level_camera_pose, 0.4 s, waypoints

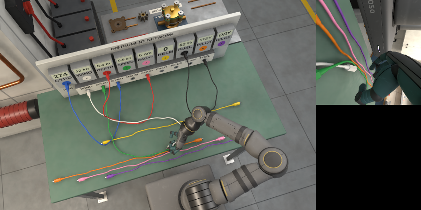R 38 1136 266, -65 74 14, -12 8 -99, 24, tips 14 14 90, 13 65 91, 6 37 62. Base. Camera 1181, -1 93 37, 100 1 0
R510784317435574514488508401024t500500500i500500500m500500500 B500500500

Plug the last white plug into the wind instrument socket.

R511788316437576515491512401024
